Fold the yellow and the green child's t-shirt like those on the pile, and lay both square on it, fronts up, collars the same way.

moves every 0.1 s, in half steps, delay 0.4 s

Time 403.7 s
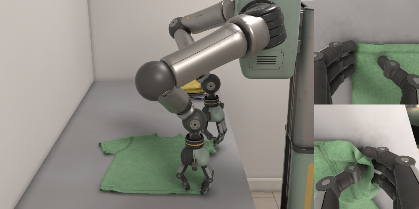C520 R553681650506600497589493454002t500493642i523504645m500513647r477507645e525580717 L529685567502600500401502516034t500526645i523475646m500475646r477475646e500576509

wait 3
L502504501t500502500
hold
Lt500502501
hold
hold
Li500499500
L503502499499500502500
L503502499500500504500t500502501
hold
L502502501t500501501i500500501
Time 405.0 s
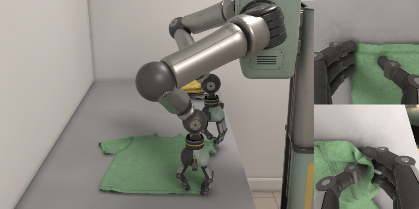C520 R553681650506600497589493454002t500493642i523504645m500513647r477507645e525580717 L529685568501600500401501516034t500526644i523475646m500475646r477475646e500576509

Lt500499500
L498502499t500494499i500502500m500503500r500503500
L497504501t500489497i500505499m500506499r500506499
L497502501t500487496i500507499m500507499r500507499
Lt500489497i500506499m500506499r500506499
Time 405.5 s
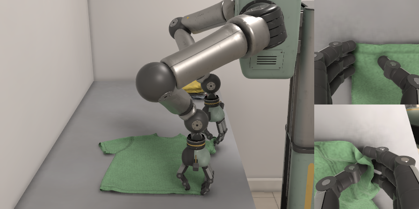C520 R553681650506600497589493454002t500493642i523504645m500513647r477507645e525580717 L529685568499600500401499516034t500527645i523475646m500475646r477475646e500577509

L498502499t500492498i500505499m500505499r500505499
L498502499t500494498i500505499m500505499r500505499
L497500501t500495499
L497500501i500503500m500504500r500504500
L497502501t500497500i500503500
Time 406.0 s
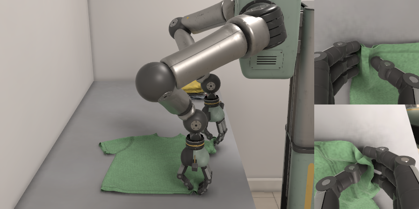C520 R553681650506600497589493454002t500493642i523504645m500513647r477507645e525580717 L529686568500600500401500516013t500513641i523483645m500483645r477483645e500577509

L498502499t500497500i500503500m500503500r500503500
L498502499t500497500i500503500m500503500r500503500
L498502499t500497500m500503500r500503500
L497502501t500497500i500502501m500503500
L496502500t500496499i500502500m500504499r500502499
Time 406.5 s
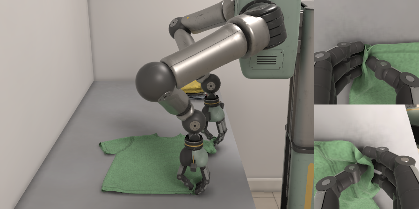C520 R553681650506600497589493454002t500493642i523504645m500513647r477507645e525580717 L528686568500600500401500516003t500508641i523488644m500487645r477488645e500576509

Li500503500r500503500
L498504499t500496499m500505499
L498502499
Li500501500
Lt500495498i500502500m500506499r500502499
